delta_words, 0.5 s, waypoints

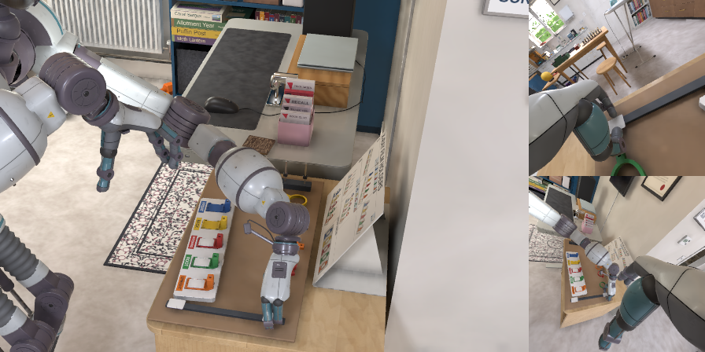R -216 706 1081, 0 100 0, 75 0 67, 119, tips 21 -14 152, 30 130 154, 6 130 155. L 60 1215 1209, 0 100 -3, 9 3 100, 12, tips 24 -34 133, 26 -80 135, 9 -54 86. Camera 1230, 2 55 84, 100 -3 0

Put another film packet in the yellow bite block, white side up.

R right 0t500500500i500500500m500500500 L left 11 up 53 away 24 tipright 1 close 12t501496499i501504499m500499495
